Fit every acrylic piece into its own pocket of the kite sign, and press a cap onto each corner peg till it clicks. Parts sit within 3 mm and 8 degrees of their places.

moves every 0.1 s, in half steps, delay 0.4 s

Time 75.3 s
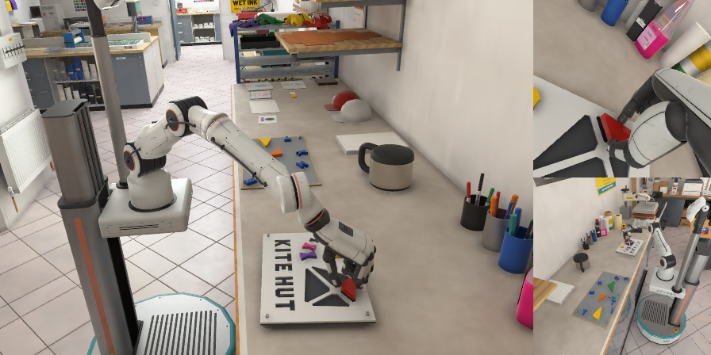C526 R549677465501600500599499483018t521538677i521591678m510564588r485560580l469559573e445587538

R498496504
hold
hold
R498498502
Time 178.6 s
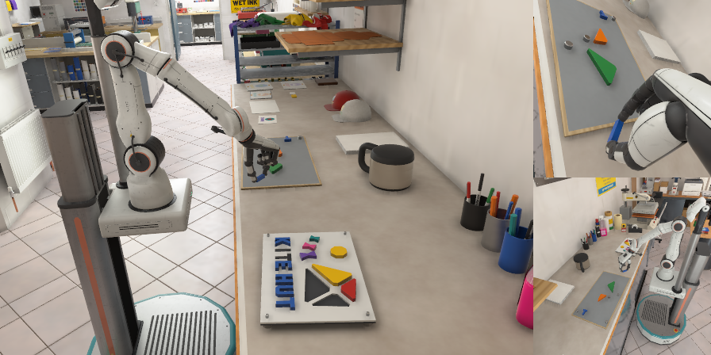C526 R491672616501600503565497576024t522535677i521597678m510564589r485561579l469559572e390548591

R523502371496532502500
R523502369496532500500
R523500367494532500500
R521498371494530500500
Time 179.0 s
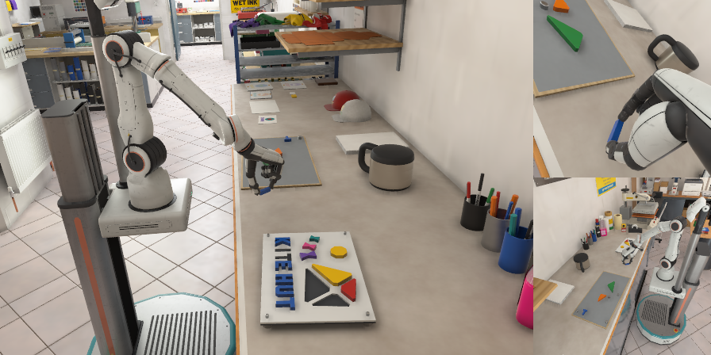C526 R495672591501600502579498561024t522535677i521597678m510564589r485561579l469559572e393548591

R521498371496532500500
R523500369496532500500
R523504373496530500500
R519508382496530500500
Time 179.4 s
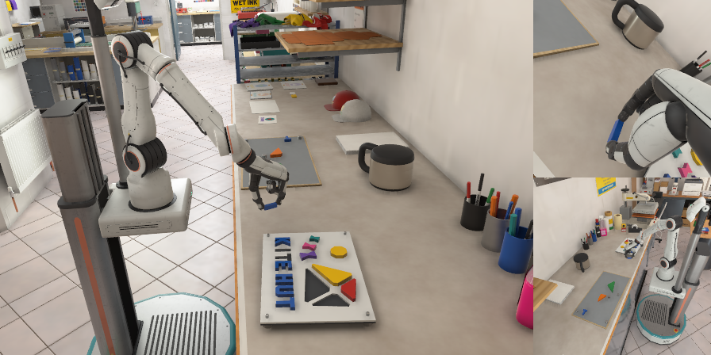C526 R501672560501600502593499538024t522535677i521597678m510564589r485561579l469559572e401548587

R518510398496526500500
R514512418496520500500
R511514444496514498500
R505514468
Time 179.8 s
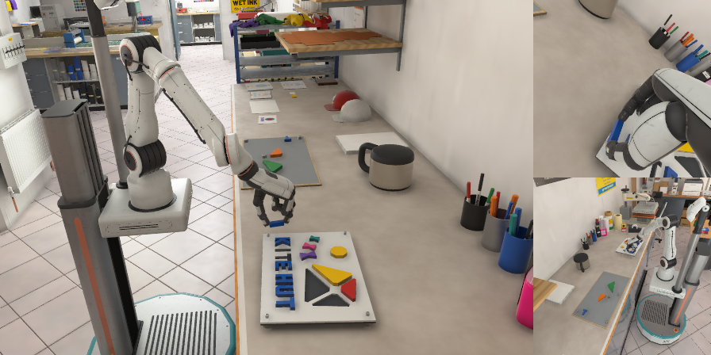C526 R506673533500600502599499516024t522535677i521597678m510564589r485561579l469559572e409550577

R504508486
R502504496
hold
hold
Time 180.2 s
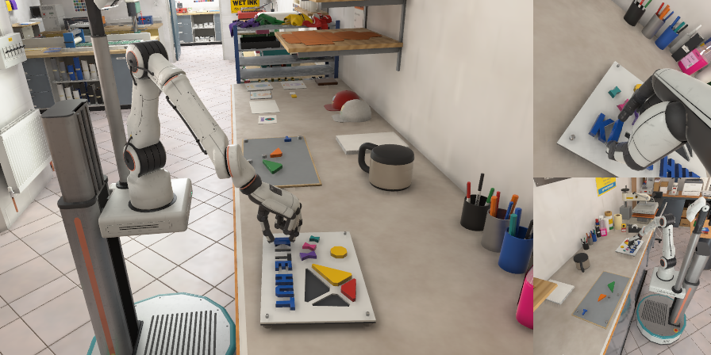C526 R508676515500600502600500500024t522535677i521597678m510564589r485561579l469559572e415553569

hold
hold
R498498502
R498498504
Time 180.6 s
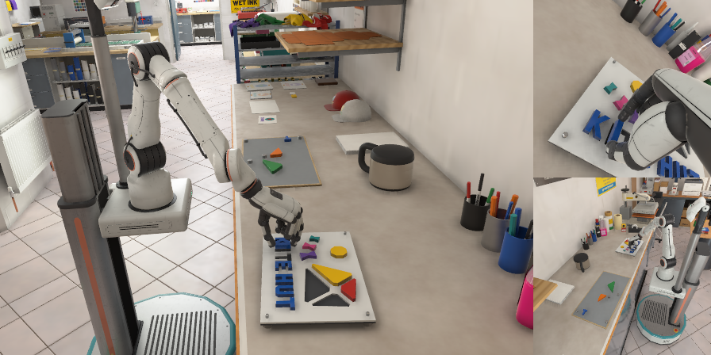C526 R509677513501600501600499500024t522535677i521597678m510564589r485561579l469559572e416554568

hold
hold
hold
R500500500
R500502498
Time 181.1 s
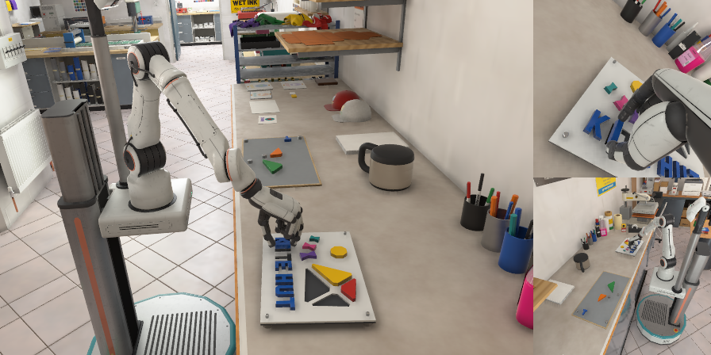C526 R509677513501600500600499500024t522535677i521597678m510564589r485561579l469559572e416554568

R500506498
R498506500t499510498m500500499
R498508502
R498508502
R498506502
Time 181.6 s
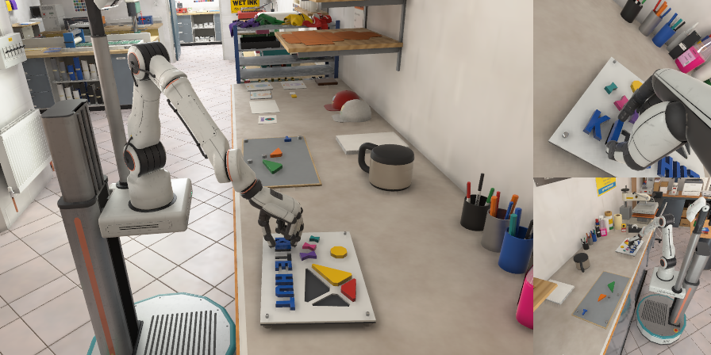C526 R509678513501600500600499500024t522535677i521597678m510564589r485561579l469559572e416554568

hold
Rt501510498
hold
Rt502510498
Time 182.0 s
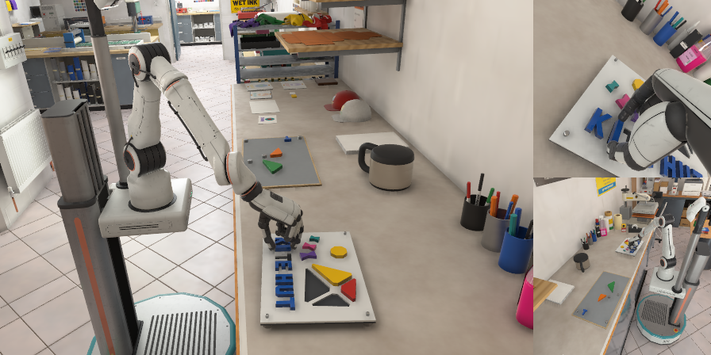C526 R509679513501600500600499500024t520535677i521597678m510564589r485561579l469559572e417554567

R500500500t501505499i501495499
Rt499500500i500501500
Rt499499500
R498494502t500498500i500502500
Rt500498500i500502500
Rt500497500i500503500
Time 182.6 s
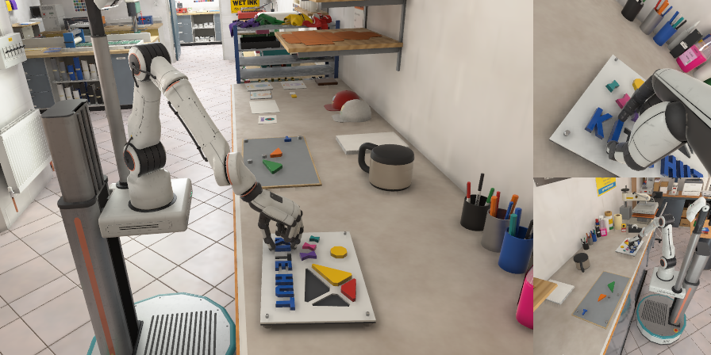C526 R509680513501600500600499500024t521535677i521597678m510564589r485561579l469559572e417554567

Rt500495500i500506500m500498507r500499502l500499502
Rt501496500m500497510r500497509l501497508
Rm499497511r501498506l500498506
R500494504t501498500i500502500m499500509r500499504l502497505
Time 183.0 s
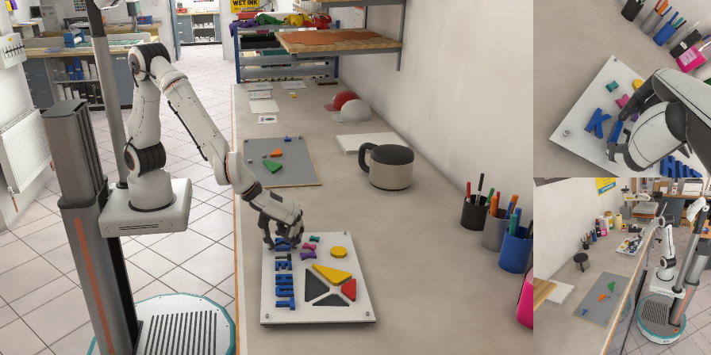C526 R509679513501600500600499500028t520532677i521599678m510564589r485561579l469559572e417554567

R498484514t500493500i500507500r500498505l502498504
R499476534t500488500i500511500m500501504
R498470570500498500500r500499504l500500503
R496474600500496502500r500500503
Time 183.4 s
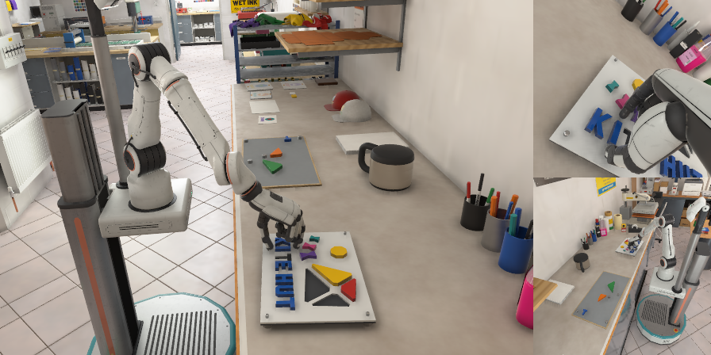C526 R509679513501600500600499500033t521528677i521605678m509561599r486558586l469557578e417554567

R495480620500496500500r500501502l500501502
R495488630500496500500r500501502
R495494632500496500500
R497498630502496500500
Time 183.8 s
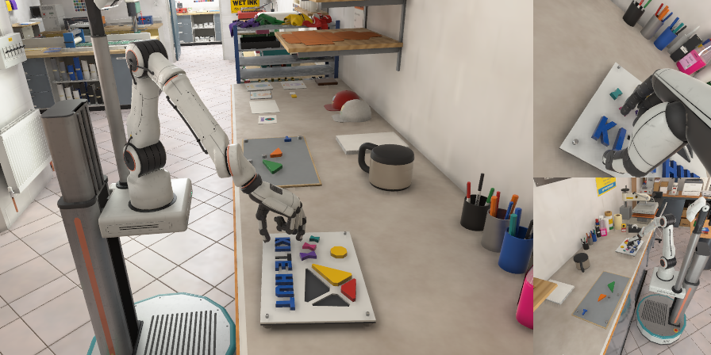C526 R509675520501600500600499500049t521518677i521615678m509561605r486556591l470554582e413552573

R497500630504494500500
R497500632
R497498630502496500500
R497498628502494500500
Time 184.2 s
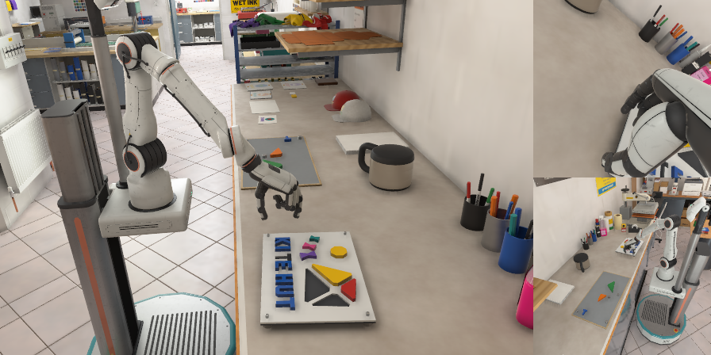C526 R508672547501600499600499503052t521516677i521616678m509561605r486557594l470555584e402549586

R497498614
R496498600504496500500
R496496592
R498496588504498500500
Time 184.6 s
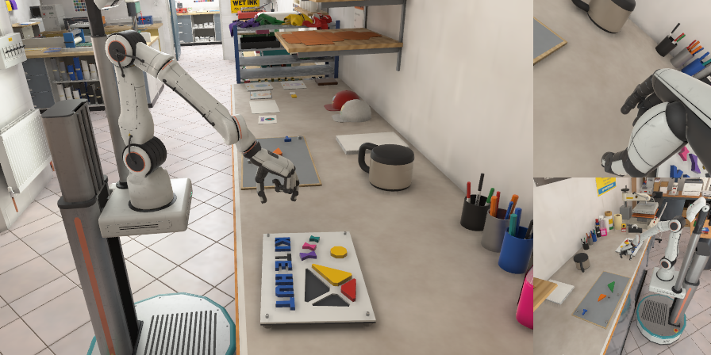C526 R508672576501600499600500506052t521516677i521616678m509561605r486557594l470555584e393548591

R498496586502498500500
R498498586502496500500
R498498588
R498500596504498500500
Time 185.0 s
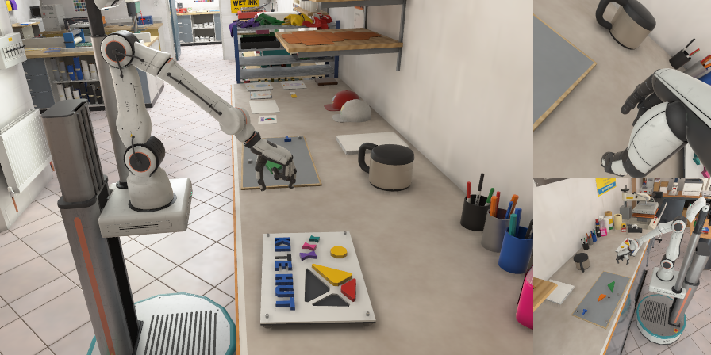C526 R507673596501600499600499508052t521516677i521616678m509561605r486557594l470555584e390548591

R496502608504498502500
R495504616502496502500
R497502624502496500500
R497504626504496500500
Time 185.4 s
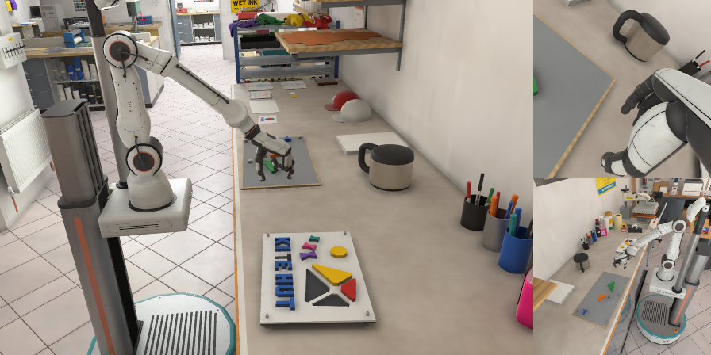C526 R506672616501600499599499510052t521516677i521616678m509561605r486557594l470555584e391548590

R495510620504496500500
R496516606
R498518586502496500500
R497520560
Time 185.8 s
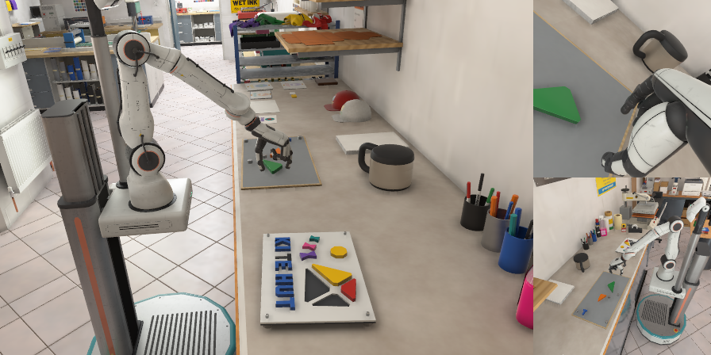C526 R506672641501600499599499513052t521516677i521616678m509561605r486557594l470555584e399548593

R499518532
R500514512
hold
R498500498
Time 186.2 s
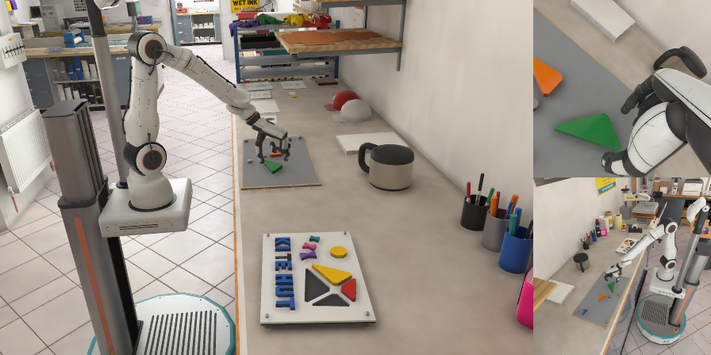C526 R505675664501600499599499515052t521516677i521616678m509561605r486557594l470555584e408550602

hold
hold
hold
hold
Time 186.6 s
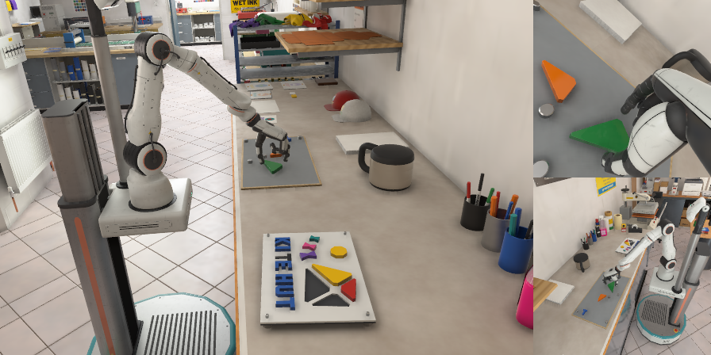C526 R505679670501600499599499516052t521516677i521616678m509561605r486557594l470555584e411551606

R500498494
hold
hold
hold
R500514496t500505500i500495500
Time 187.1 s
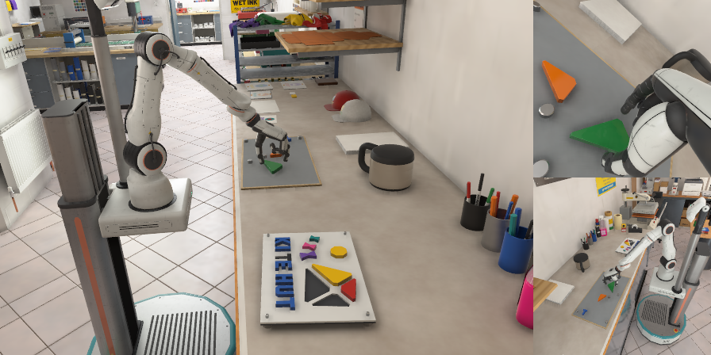C526 R505678669501600500599499516052t521516677i521616678m509561605r486557594l470555584e411551605

R500526496
R500524496t500505500i500495500
R500510498t500504500i500495500
Rt500504500i500495500
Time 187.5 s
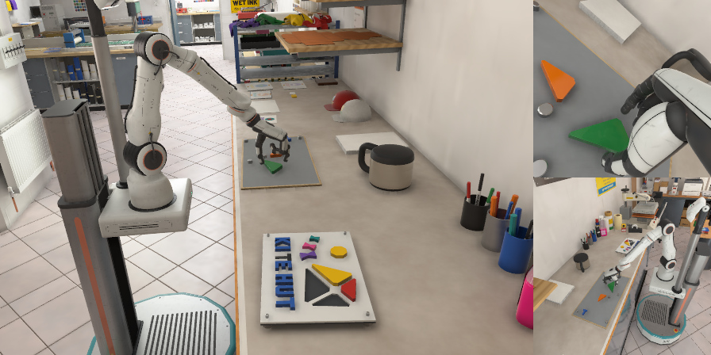C526 R505678669501600500599499516052t521516677i521616678m509561605r486557594l470555584e411551605

R498500498t500504500i500495500
Rt500504500i500499500
Rt500504500i500501500
Rt500501500i500497500
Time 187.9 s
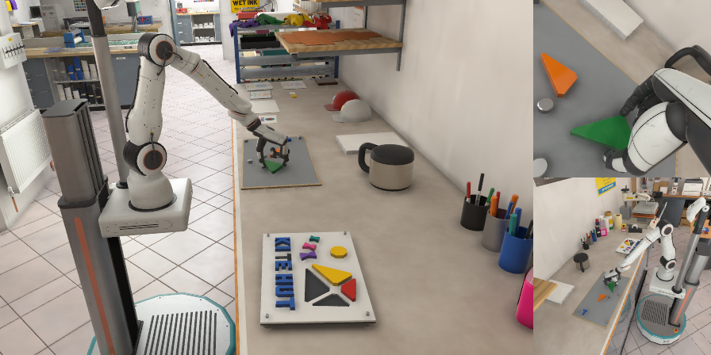C526 R506683669501600500599499516042t521522677i521609678m509561605r486557594l470555584e413552607

Rt500505499i500491499m500500498r500500498l501500499
Rt501510498i501488498m500499495r500500496l501500496
Rt501512498i501487498r500500496
R498496496t501514498m500500495r500500496l501501496
R500484490m500500495r500500496l501501496
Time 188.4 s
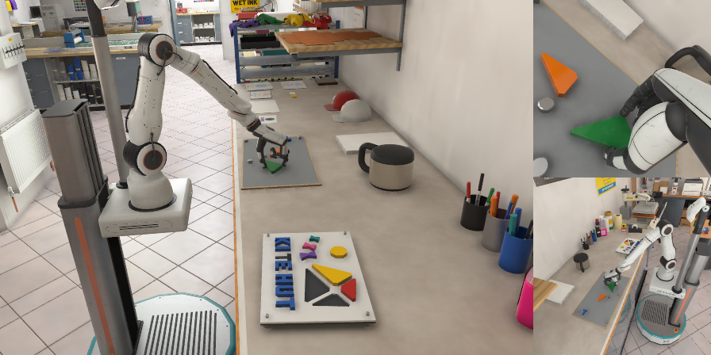C526 R505683669501600500599499516038t521525677i521608678m509561605r486557594l470555584e413552607

R502468480r500501496
R505458448502504500500m500500496r500501496l500501497
R510454414500506502500m500500496r500501496l500501497
R514462390500508502500m500500496r500501496l500501497
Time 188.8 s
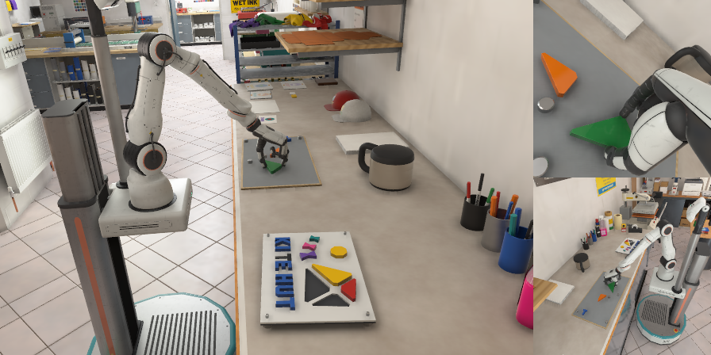C526 R505683668501600500599499516036t521526676i521606678m509561599r486557589l470556580e413552607

R513474378500508500500m500501497r499501496l500501497
R513488372500508500500
R515494370498508500500m500502498r499502498l500501498
R517498370498508500500
